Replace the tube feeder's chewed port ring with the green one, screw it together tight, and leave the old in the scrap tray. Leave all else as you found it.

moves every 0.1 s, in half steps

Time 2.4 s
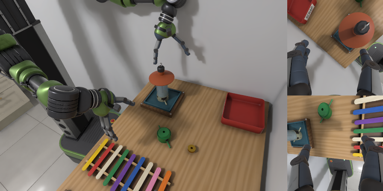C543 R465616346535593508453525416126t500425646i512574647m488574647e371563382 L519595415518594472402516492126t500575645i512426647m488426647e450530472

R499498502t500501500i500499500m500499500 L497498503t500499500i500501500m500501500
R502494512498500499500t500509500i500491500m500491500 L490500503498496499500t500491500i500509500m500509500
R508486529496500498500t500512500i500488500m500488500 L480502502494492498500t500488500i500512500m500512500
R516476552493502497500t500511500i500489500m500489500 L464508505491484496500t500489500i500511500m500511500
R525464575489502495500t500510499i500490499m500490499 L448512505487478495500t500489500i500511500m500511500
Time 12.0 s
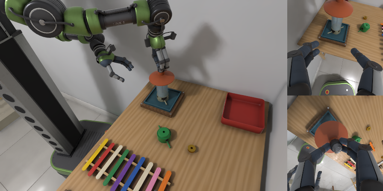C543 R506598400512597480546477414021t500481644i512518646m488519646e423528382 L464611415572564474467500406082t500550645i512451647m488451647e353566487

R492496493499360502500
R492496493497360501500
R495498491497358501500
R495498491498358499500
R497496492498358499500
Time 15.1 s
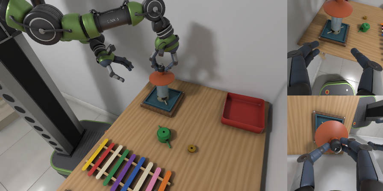C543 R507598399479598508408478534026t500478644i512521646m488522646e417535383 L464611414572564474467500406082t500550645i512451647m488451647e353566487

R493498495502628501500t500493501i500508500m500507500
R493498495500644500500t500491501i500508500m500507500
R493498495500648500500t500494501i500506500m500505500
R493498497500650500500
R493498497500650500500
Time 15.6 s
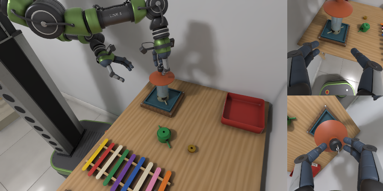C543 R506598398494597522471477593042t500470645i512529646m488529647e420531385 L464611415572564474467500406082t500550645i512451647m488451647e353566486

R492498499500652500500
R492498499499650502500
R492498499499650502500
R493498501499650502500
R493496501500650500500
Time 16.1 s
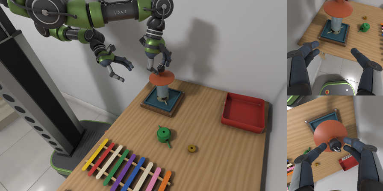C543 R506598399519597514577477560042t500470645i512529646m488529647e425524385 L464611414572564474467500406082t500550645i512451647m488451647e353566486

R493498501502650501500
R495496502502650501500
R495496502502652501500
R497496503502652501500
R497498503502652501500
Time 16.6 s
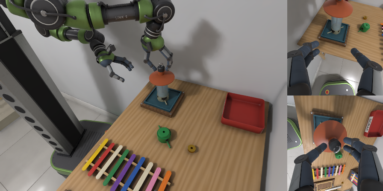C543 R506598399522597490588476459042t500470645i512529646m488529647e425524383 L464611414572564474467500406082t500550645i512451647m488451647e353566487

R498498504502650501500
R499500502502650501500
R500498500502650501500
R500500500502652501500
R502498501503652499500
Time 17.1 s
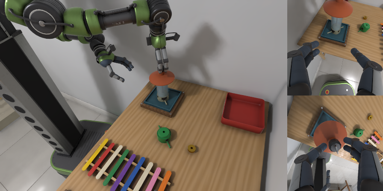C543 R506598399501597477504477403042t500470645i512529646m488529647e422530381 L464611414572564474467500406082t500550645i512451647m488451647e353566487

R503498499503650499500
R503498499503650499500
R501498498503646499500
R501498498501624498500
R500498500501596498500
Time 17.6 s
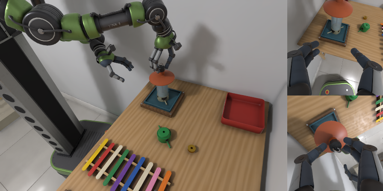C543 R507598399482597486423477440042t500470645i512529646m488529647e418535381 L464611414572564474467500406082t500550645i512451647m488451647e353566486

R500498500501558498500
hold
hold
R496498498500502500500
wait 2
Rt500508500i500492500m500492500
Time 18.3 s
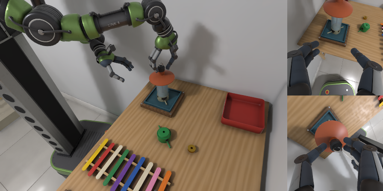C543 R507598399480598492410478462042t500470645i512529646m488529647e417535382 L464611414572564474467500406082t500550645i512451647m488451647e353566486

Rt500511500i500489500m500488500
Rt500511500i500489500
Rt500507498i500494498m500494498
Rt500516493i500488496m500487495
Rt500526487i500480492m500479491
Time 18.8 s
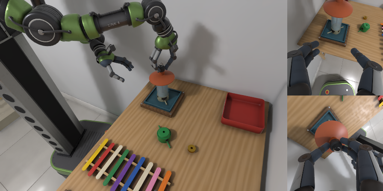C543 R507598399480598492410478462025t500478645i512521646m488521647e417535382 L464611414572564474467500406082t500550645i512451647m488451647e353566486

R496498500500486500500t500527486i500479492m500478491
R496496500498460499500m500478491
R495496502498426499500t500527487i500478491m500477491
R493496501500394500500
R493496501500374500500
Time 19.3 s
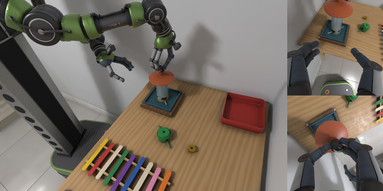C543 R507598399484597484429477433021t500481643i512520646m488519646e418535382 L464611415572564474467500406082t500550645i512451647m488451647e353566487

R493496501500364500500
R493496501500360500500
R493496501500358500500
R492496499502358501500
R493496497502358501500
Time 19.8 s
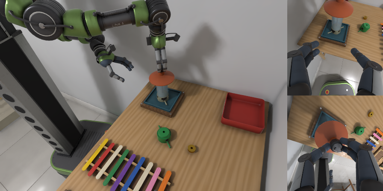C543 R506598400505597477518477404021t500481643i512520646m488519646e421531381 L464611415572564474467500406082t500550645i512451647m488451647e353566487

R493496495500360500500
R493496495500360500500
R494496493497360501500
R494496493497358501500
R496496494497358501500
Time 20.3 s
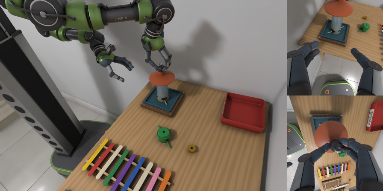C543 R506598399522597492591477466021t500481643i512520646m488519646e426524383 L464611414572564474467500406082t500550645i512451647m488451647e353566486

R496498494498358499500
R499496493498360499500
R499496493498358499500
R500496494498358499500
R502496494496358498500
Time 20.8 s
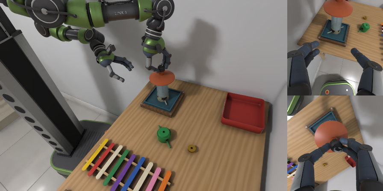C543 R506598399518597515577477560021t500481643i512520646m488519646e426523384 L464611414572564474467500406082t500550645i512451647m488451647e353566486

R504496495496358498500
R503498497498358499500
R503498497498358499500
R503498499499360497500
R503498499499360497500
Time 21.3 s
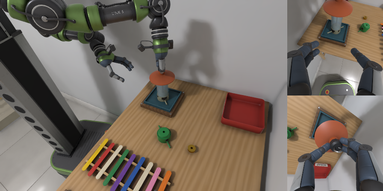C543 R506598398497597523488477597021t500481643i512520646m488519646e422529385 L464611414572564474467500406082t500550645i512451647m488451647e353566486

R502496501499360497500
R502496501498358499500t500526488i500477490m500476490
R501496503498358499500
R501496503501368498500
R498496504501382498500
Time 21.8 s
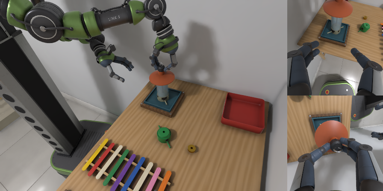C543 R507598399479597509412477541021t500481644i512519646m488519646e418534384 L464611414572564474467500406082t500550645i512451647m488451647e353566487

R497496501501412498500
R497496501501446498500
hold
hold
R498496499500500500500
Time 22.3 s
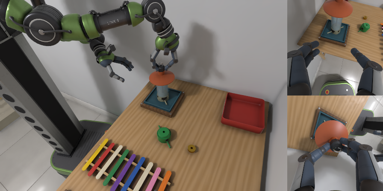C543 R507598399478598501402478503021t500481644i512519646m488519646e417536383 L464611414572564474467500406082t500550645i512451647m488451647e353566487

hold
hold
R496496498500512500500t500520492i500483494m500482493
R497496497500526500500t500507498i500494498m500494498
R497496497500552500500t500499500i500501500m500501500
R495496496500576500500t500498500i500502500m500502500
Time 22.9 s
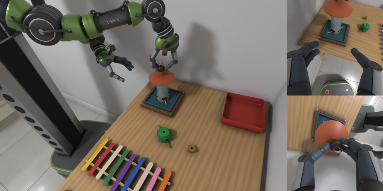C543 R507598399478598504404478516024t500479644i512520646m488520646e417535383 L464611414572564474467500406082t500550645i512451647m488451647e353566487

R495498496500606500500t500497500i500503500m500503500
R493498495500628500500t500497500i500504500m500503500
R493498495500644500500t500493500i500506500m500507500
R493498495500648500500t500494501i500506500
R493498495500650500500
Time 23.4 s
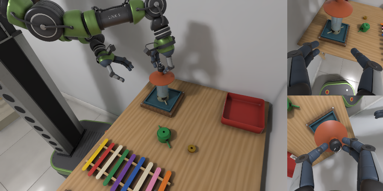C543 R506597399487597519443477579035t500474644i512525646m488525646e419532384 L464611415572564474467500406082t500550645i512451647m488451647e353566486

R493498497500650500500t500498501
R492498499499652502500
R492498499499652502500
R492498499499650502500
R491498501500650500500
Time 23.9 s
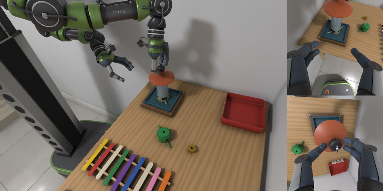C543 R506597399511597521545477586041t500470645i512529646m488529646e424525385 L464611414572564474467500406082t500550645i512451647m488451647e353566486

R493496501500650500500
R493498501500650500500
R495498502502650501500
R497498503502650501500
R497496503502652501500
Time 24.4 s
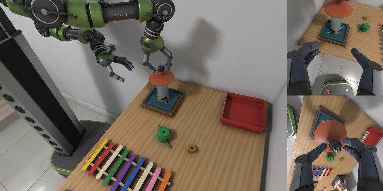C543 R506598399524597497597476490041t500470645i512529646m488529646e426523383 L464611415572564474467500406082t500550645i512451647m488451647e353566487

R498496504502652501500
R498498504502652501500
R499500502502650501500
R499498502502650501500
R500498500503650499500
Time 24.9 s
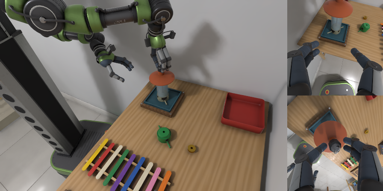C543 R506597399511597479545476414041t500470645i512529646m488529646e423528382 L464611414572564474467500406082t500550645i512451647m488451647e353566487

R502498501503650499500
R501498498503650499500
R501498498503650499500
R502498496503646499500
R503498499501626498500
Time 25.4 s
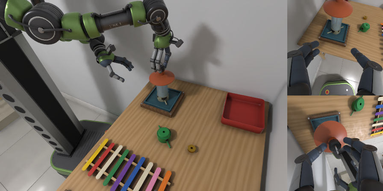C543 R507597399485597483436477427041t500470645i512529646m488529646e418534381 L464611414572564474467500406082t500550645i512451647m488451647e353566486

R501498498501598498500
R500498500501558498500
R497498501501528498500
hold
hold
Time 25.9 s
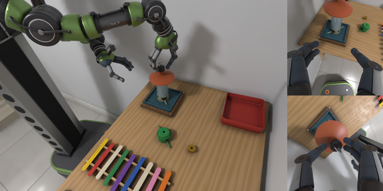C543 R507597399480598492410478462041t500470645i512529646m488529646e417536382 L464611414572564474467500406082t500550645i512451647m488451647e353566486

hold
Rt500504500i500497500m500496500
Rt500512500i500489500m500488500
Rt500511500
Rt500503499i500498500m500498499
Rt500511495i500493498m500492497
